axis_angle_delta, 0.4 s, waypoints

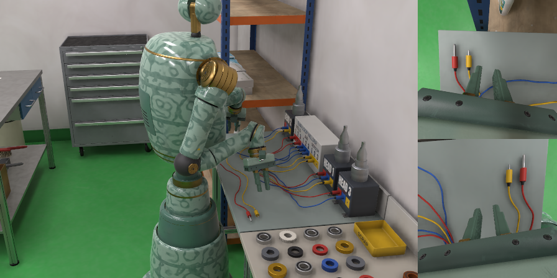R 215 -278 67, 4 -37 -93, -100 -3 -4, 22. L 333 318 68, 8 36 -93, 92 -38 -6, 22. Base. Camera -472 -1634 908, 30 87 -39, 94 -33 0

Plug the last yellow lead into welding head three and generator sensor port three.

right position: -5.1 -4.6 -1.9; rotation: -0.01 0.22 -0.98 12.7
left position: -4.2 0.8 -1.9; rotation: -0.02 -0.19 0.98 12.7
base: 0.0 0.0 0.0
